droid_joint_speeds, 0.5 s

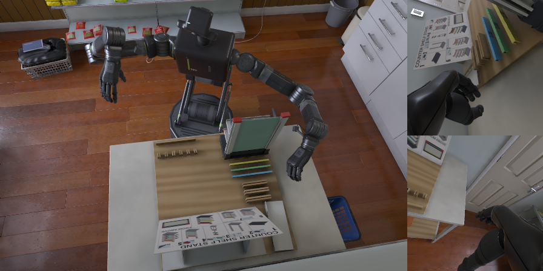R joints 114 55 -46 108 -99 114 -134, 471 -282 1076, 1 0 -100, 100 0 1, 96, tips 15 -12 123, 21 106 124, 4 106 125, -13 107 122, -28 104 102. L joints 55 73 -15 82 85 -65 -63, 584 554 898, 46 36 -81, -66 75 -5, 15, tips 15 -32 124, 21 -62 125, 4 -61 125, -13 -62 122, -27 -65 110. Torso joints 136. Base. Camera 1085 204 1981, -48 -8 -88, -24 97 4

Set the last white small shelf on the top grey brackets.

[0.00, 0.01, 0.01, 0.01, 0.00, 0.00, 0.00, 0.00, 0.000, 0.000, 0.000, 0.000, 0.000, 0.000, 0.000, 0.000, 0.000, 0.000, 0.000, 0.000, 0.000, 0.000, 0.000, 0.00, 0.00, 0.00, 0.01, 0.00, 0.00, 0.01, 0.84, 0.000, 0.000, 0.000, 0.000, 0.000, 0.000, 0.000, 0.000, 0.000, 0.000, 0.000, 0.000, 0.000, 0.000, 0.000, 0.000, 0.046, 0.270, -0.443]
